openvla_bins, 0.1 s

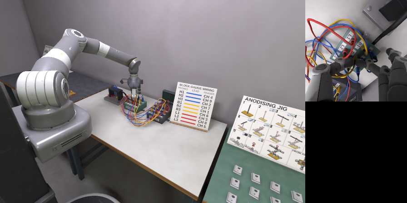R -136 -29 1231, -1 86 52, -1 -52 86, 2, tips 0 -18 160, 30 95 176, 0 8 159, -30 95 176. Camera 667, 4 -87 -49

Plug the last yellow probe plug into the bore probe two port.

128 128 128 128 123 138 0 128 128 128 128 128 128 128 128 128 128 128 128
